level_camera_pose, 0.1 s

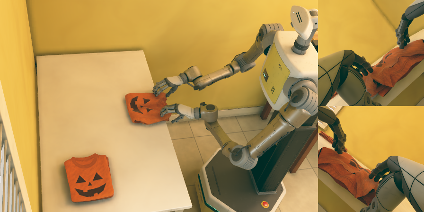R 203 1574 1568, -57 76 -31, -67 -65 -37, 73, tips 12 8 134, 25 96 136, 6 97 135, -11 96 131. L 240 1573 1413, -65 76 3, 76 65 -4, 74, tips 11 -6 134, 25 -96 135, 7 -97 135, -11 -97 132. Base. Camera 2365, 9 72 68, 99 -12 0
R551893642443576469433435463073t500500500i500500500m500500500r500500500 L560893603435576503576565496074t500500500i500500500m500500500r500500500 B500500500

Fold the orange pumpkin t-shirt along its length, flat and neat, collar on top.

R550894641433566465442424470072t500498500i500501500m500498500r500501500 L559894604425566503566575497074
